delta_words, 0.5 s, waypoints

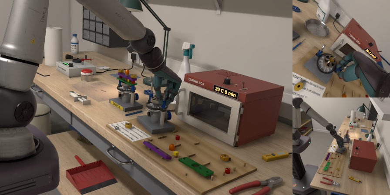R 83 333 1001, 0 100 -3, 82 1 57, 6, tips 15 36 124, 24 56 125, 7 57 125, -10 42 58, -22 41 53. Base. Camera 456, 2 31 95, 100 -7 0

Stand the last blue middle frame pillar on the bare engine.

R down 6 away 1 open 15t500492500i500509500m500508500r500499503l500498502
